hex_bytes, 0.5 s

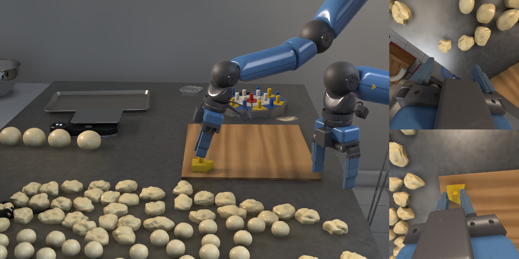R 16 575 1477, -29 96 -2, -7 0 100, 30. L 312 523 1189, 0 100 0, -47 0 88, 94. Base. Camera 644, 0 33 94, 100 0 0

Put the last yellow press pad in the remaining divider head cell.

7D17F88B3800800800EDB800800800800800800000800800800
